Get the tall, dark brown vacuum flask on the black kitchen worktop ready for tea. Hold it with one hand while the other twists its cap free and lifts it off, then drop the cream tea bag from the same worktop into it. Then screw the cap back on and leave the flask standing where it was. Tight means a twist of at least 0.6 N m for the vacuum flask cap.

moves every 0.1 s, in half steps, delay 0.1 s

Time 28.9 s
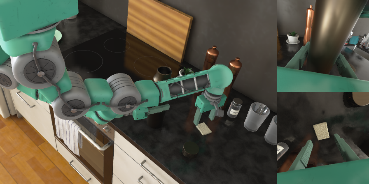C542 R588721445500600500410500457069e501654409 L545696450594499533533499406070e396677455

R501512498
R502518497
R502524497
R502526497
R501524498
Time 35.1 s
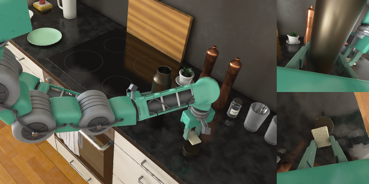C542 R569717418500600500409500458041e481653385 L545696450594499533533499406070e397666439

L514500519 B490500499
L513500516 B491500499
L510500514 B493500499
L507500512 B494500499
L506500509 B496500500
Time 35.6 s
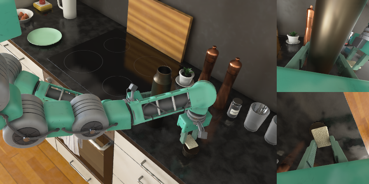C542 R566717414500600500409500459041e477652381 L545696450594499533533499406070e398662437

B497500500
L503500502
hold
hold
hold
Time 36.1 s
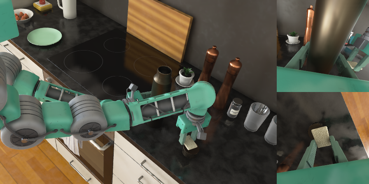C542 R566717414500600500409500459041e477652381 L545696450594499533533499406070e398661437

hold
R500486500
R500470500
R502448501499504497500
R501434503501512496500
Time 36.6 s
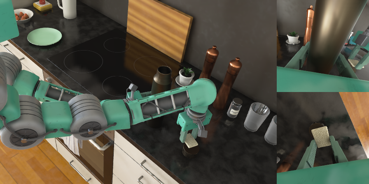C542 R566711414501600500408501460041e476651381 L545696450594499533533499406070e398661437

R501430506502530487500
R500434507503548478500
R498442511505560475500
R498442513510568471500
R501442513514570469500
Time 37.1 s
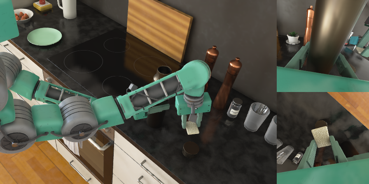C542 R566694416521598500402521503041e468655380 L545696450594499533533499406070e398661437

R501442513519568469500
R501440513523568470500
R499440512526566469500
R499442512529564469500
R499442512533562469500
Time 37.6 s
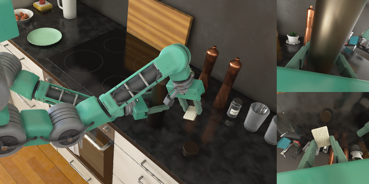C542 R566678419548588499432538563041e459662380 L545696450594499533533499406070e398661437

R500440514539560468500
R499438512541558468500
R499436512544556467500
R498438513546552468500
R492442519541540468500
